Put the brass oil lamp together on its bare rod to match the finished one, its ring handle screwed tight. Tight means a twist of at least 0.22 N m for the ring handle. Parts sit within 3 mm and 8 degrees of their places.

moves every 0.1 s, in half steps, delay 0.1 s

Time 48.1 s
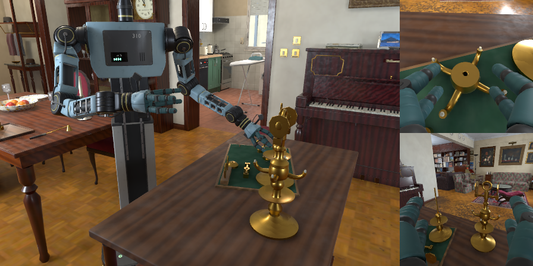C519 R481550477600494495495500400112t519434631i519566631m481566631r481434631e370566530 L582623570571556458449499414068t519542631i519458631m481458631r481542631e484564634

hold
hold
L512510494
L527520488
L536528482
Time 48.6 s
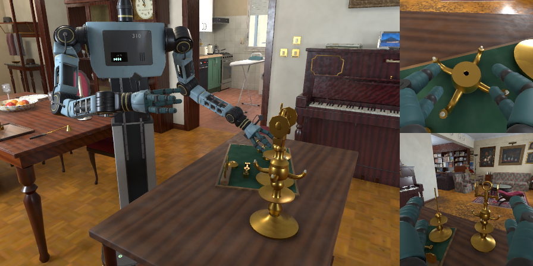C519 R481550477600494495495500400112t519434631i519566631m481566631r481434631e370566530 L583624569572556458450500414068t519542631i519458631m481458631r481542631e484564633

L537528481
L531522483
L523516487
L513510493
hold
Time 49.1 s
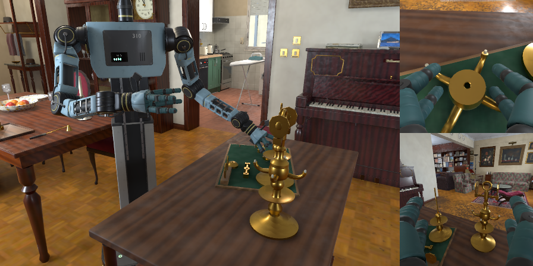C519 R481550477600494495495500400112t519434631i519566631m481566631r481434631e370566530 L589630566572556458450500414068t519542631i519458631m481458631r481542631e491566628

hold
hold
hold
Lm500508500r500492500
Lm500511501r500489501
hold
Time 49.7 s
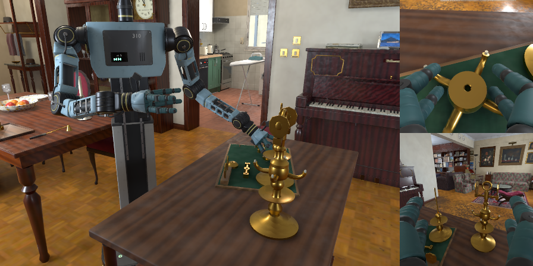C519 R481550477600494495495500400112t519434631i519566631m481566631r481434631e370566530 L590630566572556458450500414068t519542631i519458631m481461631r481539631e492567627

Lm500509501r500491501
Lm500509500r500490500
Lm500509500r500490500
Lm500510500
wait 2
L498472499r500490499
L498442499
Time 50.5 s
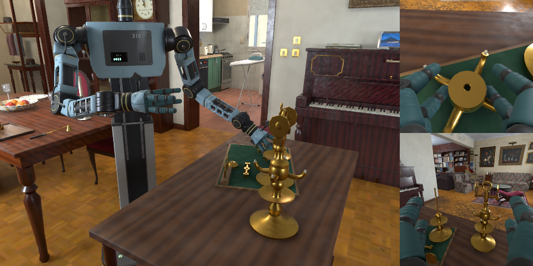C519 R481550477600494495495500400112t519434631i519566631m481566631r481434631e370566530 L590630566572556458450500414068t519542631i519458631m481468633r481534633e492567627

L498404496
L495376494500504500500e505466552
L492360481500510500500e522456557
L489354469498516499500e538448559
L487358455498522499500e550444553
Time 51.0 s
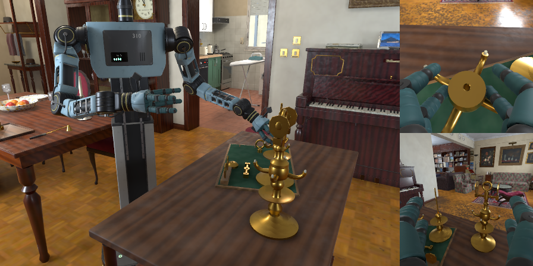C519 R481550477600494495495500400112t519434631i519566631m481566631r481434631e370566530 L589611564570556457448500415068t519542631i519458631m481468633r481534633e492562634

L483360447498524499500e559440545
L481362440500528500500
L479364436500530500500
L478366433500532500500
L477368432500532500500e564454501
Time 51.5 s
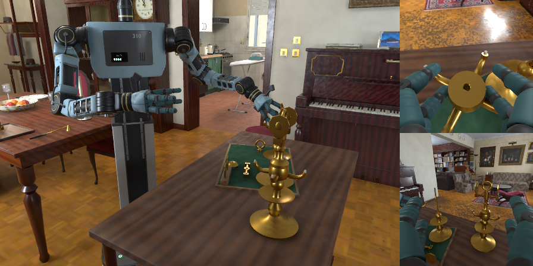C519 R481550477600494495495500400112t519434631i519566631m481566631r481434631e370566530 L587585554563556446435500424068t519542631i519458631m481468633r481534633e503551643

L478368430498534499500e564460491
L478370427498534499500e563474477
L478372423500536497500e567480466
L476376419500538497500e574474459
L477384412498540499500
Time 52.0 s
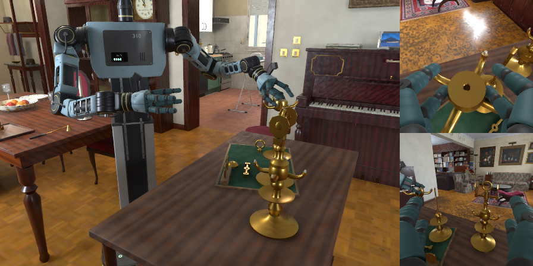C519 R481550477600494495495500400112t519434631i519566631m481566631r481434631e369566530 L583560539549556433420500440068t519542631i519458631m481468633r481534633e515544641

L476400406500544500500
L476428403498544499500
L476460406498544499500
L478488423498536499500
L484502442498526499500
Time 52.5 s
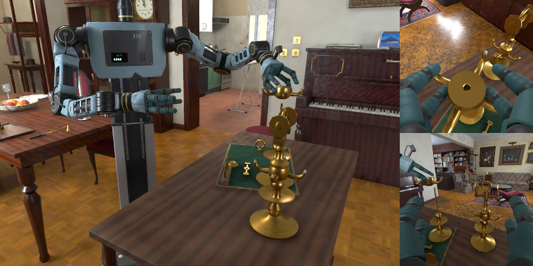C519 R481550477600494495495500400112t519434631i519566631m481566631r481434631e369567530 L578546520528556422406500466068t519542631i519458631m481468633r481534633e530536631

L489506469
hold
hold
L497498500500502500500
hold
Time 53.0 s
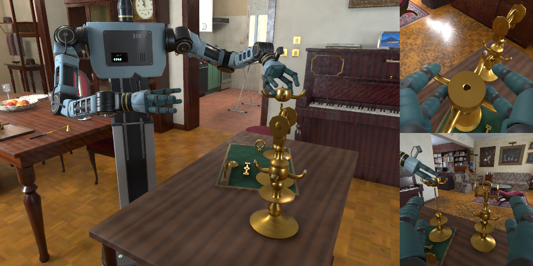C519 R481550477600494495495500400112t519434631i519566631m481566631r481434631e369567530 L577547514522556420403500474068t519542631i519458631m481468633r481534633e534534627

hold
hold
L496500505
L495504506
L494510508
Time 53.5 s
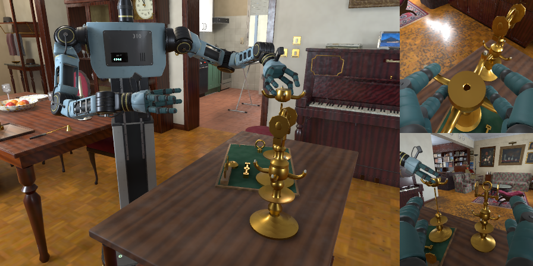C519 R481550477600494495495500400112t519434631i519566631m481566631r481434631e369567530 L577547514521556420403500474068t519542631i519458631m481468633r481534633e535533627

L495518506e496498505
L495528504
L496542502
L496568502
L498596503
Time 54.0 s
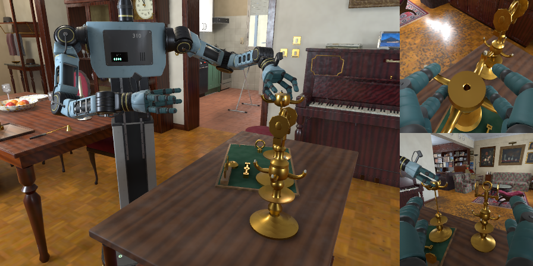C519 R481550477600494495495500400112t519434631i519566631m481566631r481434631e369566530 L577553515521556420403500474068t519542631i519458631m481468633r481534633e533534628

L498622503e492518501
L496636502e494518495
L496636502e496518489
L496626502e497520485
L495598504e498518486
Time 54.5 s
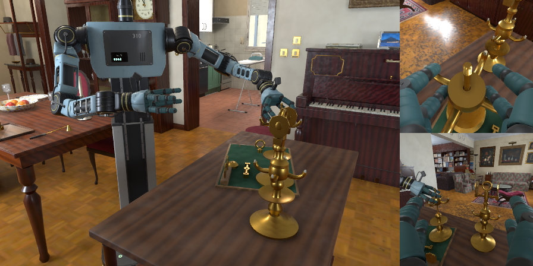C519 R481550477600494495495500400112t519434631i519566631m481566631r481434631e369566530 L577577515521556420403500475068t519542631i519458631m481468633r481534633e532537628

L495570504
L496538502
hold
hold
hold
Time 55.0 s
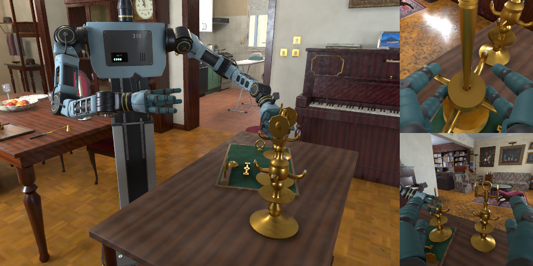C519 R481550477600494495495500400112t519434631i519566631m481566631r481434631e369566530 L577588515521556420403500474068t519542631i519458631m481468633r481534633e531540626

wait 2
Lm500505500r500495500
Lm500499500r500499500
Lt500502500i500498500m500498500r500502500
Lt500505500i500495500m500496500r500504500
Lt500506500i500494500m500489498r500512498
Lt500501500i500498500m500487498
Li500501500m500491498r500508498
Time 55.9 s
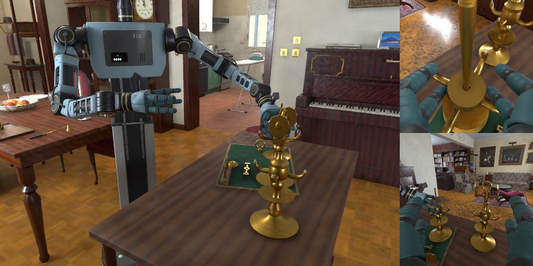C519 R481550477600494495495500400112t519434631i519566631m481566631r481434631e369566530 L577589515521556420403500474076t519546631i519454631m481461633r481540633e531540626

Lm500496499r500502499
Lm500500499
L498496503
L496484505
L495464506
L486444515
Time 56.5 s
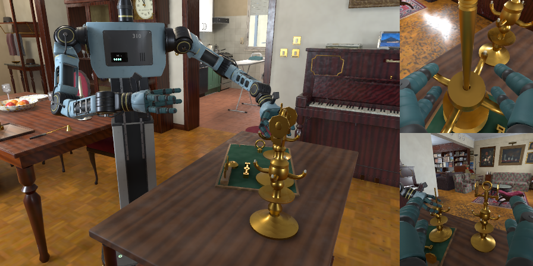C519 R481550477600494495495500400112t519434631i519566631m481566631r481434631e369566530 L577588515521556420403500474073t519545631i519455631m481456631r481545631e531540626

L471432528497498500500
L449452544496496499500
L428498558494494498500
L412544566492494497500
L405576568491494496500
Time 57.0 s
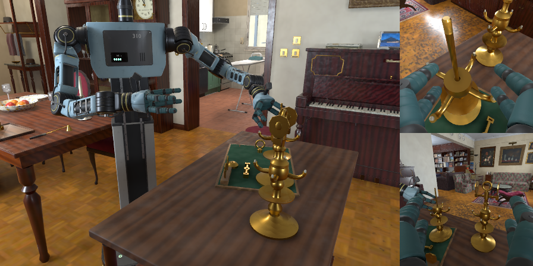C519 R481550477600494495495500400112t519434631i519566631m481566631r481434631e369566530 L569581522523554419404500472073t519545631i519455631m481456631r481545631e525541634

L403590567490494497500
L405598568491492498500
L406600569491492498500
L408600571491492498500
L412602576491492496500
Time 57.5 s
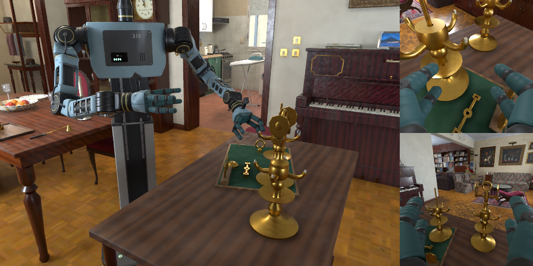C519 R481550477600494495495500400112t519434631i519566631m481566631r481434631e370566530 L551599535528549417405500467073t519545631i519455631m481456631r481545631e505548645

L417604582491492496500
L425604588491492496500
L434606593490490497500
L446602587490490497500e500500500
L460594572488490496500
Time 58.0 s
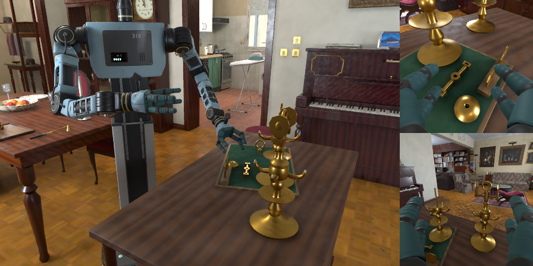C519 R481550477600494495495500400112t519434631i519566631m481566631r481434631e370566530 L537619551535542416408500461073t519545631i519455631m481456631r481545631e497545650

L471574551491492496500
L481546528
hold
hold
hold
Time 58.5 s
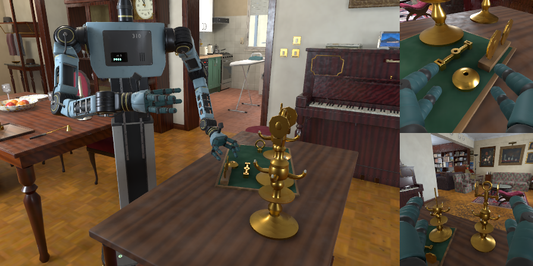C519 R481550477600494495495500400112t519434631i519566631m481566631r481434631e370566530 L533630559539537416409500458073t519545631i519455631m481456631r481545631e497548648

hold
hold
hold
L499498502
L500498503
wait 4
L507508485498498499500
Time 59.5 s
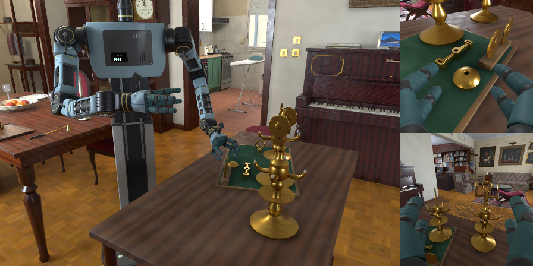C519 R481550477600494495495500400112t519434631i519566631m481566631r481434631e370566530 L533630559539538416409500458073t519545631i519455631m481456631r481545631e497548648

L513516470
L519522459
L519522459500498500500
L517520465
L513516473
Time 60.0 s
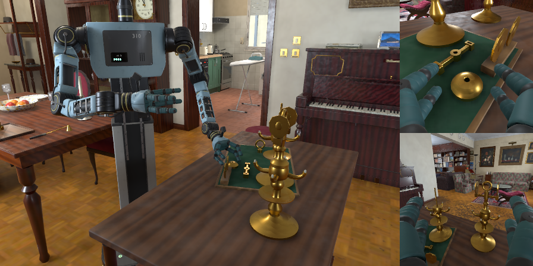C519 R481550477600494495495500400112t519434631i519566631m481566631r481434631e370566530 L536634553540537416410500457073t519545631i519455631m481456631r481545631e497553644

L509510482
hold
hold
hold
Lm500501500
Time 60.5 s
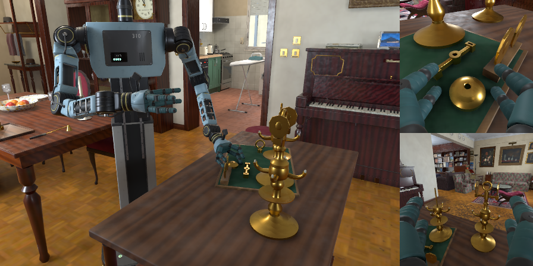C519 R481550477600494495495500400112t519434631i519566631m481566631r481434631e370566530 L538635550541537416410500456073t519545631i519455631m481455631r481545631e498555641

hold
Lt500494500i500506500m500507500r500494500
Lt500488500i500512500m500513500r500488500
Lt500488500i500512500
Lt500488500i500512500m500512500r500488500
Lt500495500i500505500m500510500r500488500
L498502503t500495500i500505500m500505500r500495500
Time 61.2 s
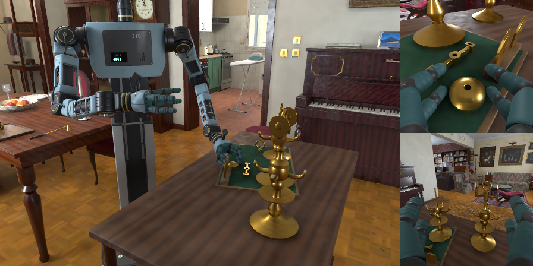C519 R481550477600494495495500400112t519434631i519566631m481566631r481434631e370566530 L538635550541537416410500456049t519532631i519467631m481465631r481537631e498555640

Li500504500m500501500r500501500
Lt500494499i500509498m500509498r500491498
Lt500488497i500519495m500520495r500480495
Lt500483495i500526491m500529491r500470492
L498498503t500489496i500517494m500524493r500475493
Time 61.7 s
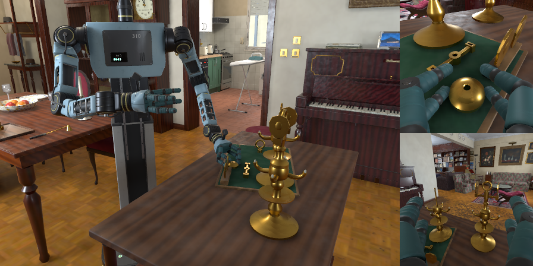C519 R481550477600494495495500400112t519434631i519566631m481566631r481434631e370566530 L538635550541537416410500456030t519523630i519477630m481469631r481533631e498555640

L498474503t500509502i500488503m500503500r500493500
L500446500t500514504m500504501r500492500
L510410490r500491500
L522388481500502500500m500506500r500489499
L533374470i500496501m500508499r500489499
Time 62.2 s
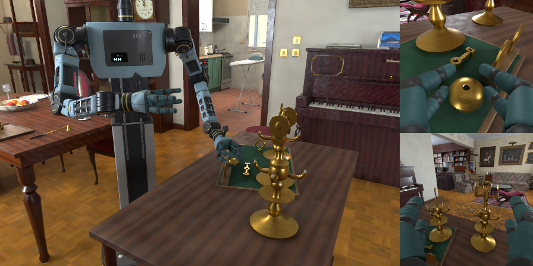C519 R481550477600494495495500400112t519434631i519566631m481566631r481434631e370566530 L538629550541538417410500456033t519526631i519477630m481468632r481532632e497553644

L541368463m500510499r500489499
L546366460498504499500m500511499r500488499
L546368460m500512498r500487498
L547368458498504499500m500513498
L547370458m500514497r500486497
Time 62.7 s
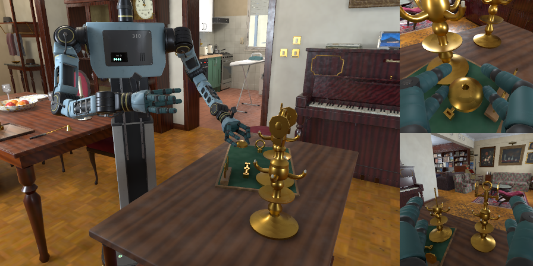C519 R481550477600494495495500400112t519434631i519566631m481566631r481434631e370566530 L546605543539538416409500458037t519527631i519473631m481468632r481531632e493548649

L550368458498504499500m500515497r500485496e513516483
L550370458r500484496e530516478
L551370456498504499500m500516497e548512474
L551370456m500517496r500483496e559510469
L551372456498504499500m500518496r500482495e570506465
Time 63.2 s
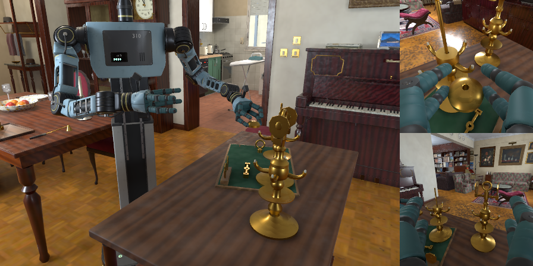C519 R481550477600494495495500400112t519434631i519566631m481566631r481434631e370566530 L556580534537538415408499460038t519527631i519473631m481468632r481531632e496551645

L551370456m500519495e580498461
L551372456498504499500m500519495r500481495
L552376455498506499500m500520495r500480495
L556408450498510499500m500520495r500479494
L559444447498512499500m500521495r500478494
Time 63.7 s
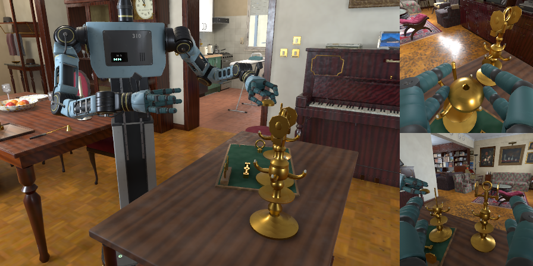C519 R481550477600494495495500400112t519434631i519566631m481566631r481434631e370566530 L567556525534538414407499463038t519527631i519473631m481469632r481531632e512550638

L552482455498510499500m500522494
L540504465r500477493
L522510481501504498500m500523494r500476493
L509506492m500524493
Lr500475492
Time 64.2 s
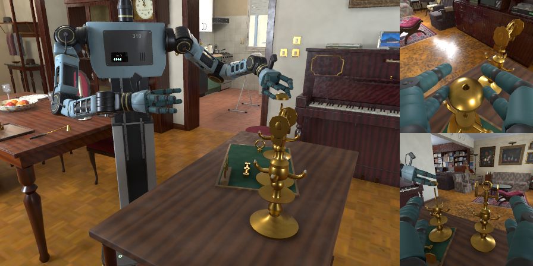C519 R481550477600494495495500400112t519434631i519566631m481566631r481434631e369566530 L576551516529537412405499469038t519527631i519473631m481469632r481531632e524546630

L499500502m500525493r500474492
hold
Lm500526492r500473491
Lm500527492r500472491
hold
Lm500528491r500471490
L493496502m500529491r500470490
hold
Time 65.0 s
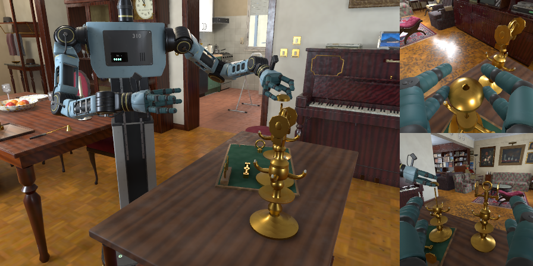C519 R481550477600494495495500400112t519434631i519566631m481566631r481434631e369566530 L577552515528538412405500469038t519527631i519473631m481469632r481531632e525546630

Lm500530490r500469489
Lr500468489
Lm500531489
Lm500532489r500467488
hold
L497502500m500533488r500466487
L497508498r500465487
L497514498m500534488
